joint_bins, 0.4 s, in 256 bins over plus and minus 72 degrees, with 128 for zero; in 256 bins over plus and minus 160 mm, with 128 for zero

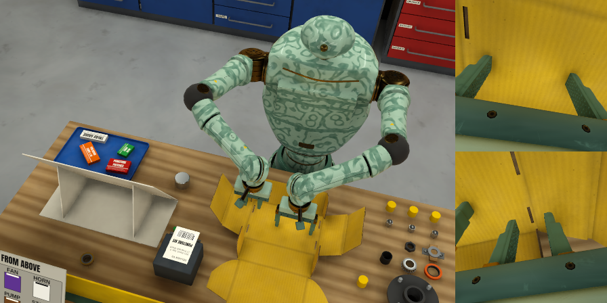R joints 116 26 -114 88 -97 93 -150, 524 -133 54, -13 1 -99, -4 -100 0, 35. L joints 108 7 -110 73 -103 88 -144, 552 14 15, 0 0 -100, -4 -100 0, 100. Torso joints 252. Base. Camera 1459 7 1359, -65 -16 -75, -25 97 1

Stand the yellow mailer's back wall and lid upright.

129 127 128 124 117 117 135 82 128 128 128 128 128 128 128 232 128 128 128 128
